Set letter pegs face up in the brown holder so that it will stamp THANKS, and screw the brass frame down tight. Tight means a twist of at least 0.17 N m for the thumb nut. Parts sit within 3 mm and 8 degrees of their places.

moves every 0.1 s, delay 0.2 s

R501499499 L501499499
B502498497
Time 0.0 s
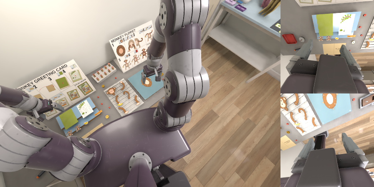C565 R517662350500600499591500541094e523542320 L372671297500600500591500541094e402554275

B506493488
B512486475
B517478463
B523471452
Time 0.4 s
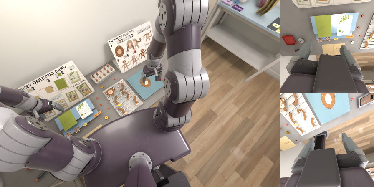C565 R517662351501600500591500541094e523542322 L372672297500600500591500541094e402554275

B527465443
R502501502 B530460435
B533456428
B535454424
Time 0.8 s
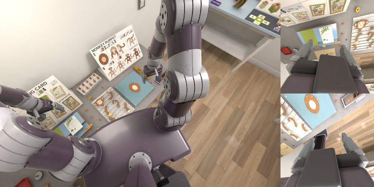C565 R517662350500600499591500541094e521542319 L373671297500600500591500541094e401554271

B535452422
B535452422
B534454424
B532457429
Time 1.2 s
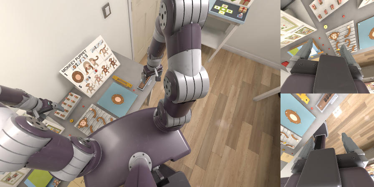C565 R517662350501600499591500541094e521542318 L372672296500600500591500541094e401554269

B530460435
B526466443
B522472454
B517479465
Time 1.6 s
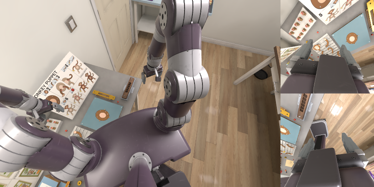C565 R517662349500600499591500541094e520542318 L372671296500600500591500541094e400554270

B511486476
B505494488
hold
hold
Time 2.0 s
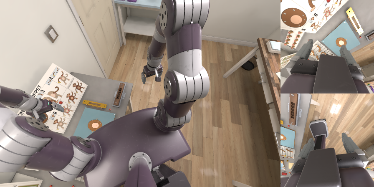C565 R516662349500600499591500541094e522542318 L372671296500600500591501541094e401554273

hold
hold
hold
hold
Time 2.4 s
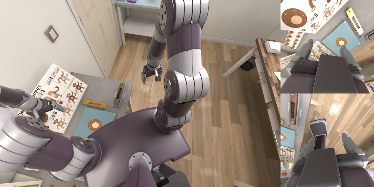C565 R517662350501600499591500541094e524542321 L372671297500600500591500541094e402554276

hold
hold
hold
hold
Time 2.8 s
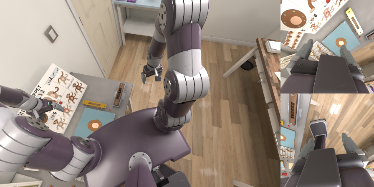C565 R517662350500600499591500541094e523542320 L372671296500600500591500541094e402554275

hold
hold
hold
hold
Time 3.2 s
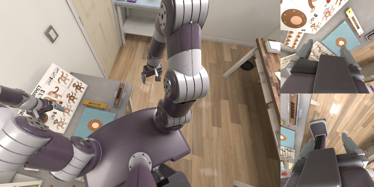C565 R517662350500600499591500541094e523542321 L372671297500600500591500541094e402554275

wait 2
L501499499
L502498499
hold
L501499499
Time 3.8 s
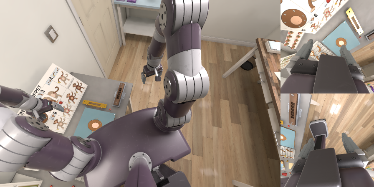C565 R517662350500600499591500541094e523542320 L372671297500600500591500541094e402554275

hold
hold
L499499483500503500460
L497499467500507500460
L495499456500509500460
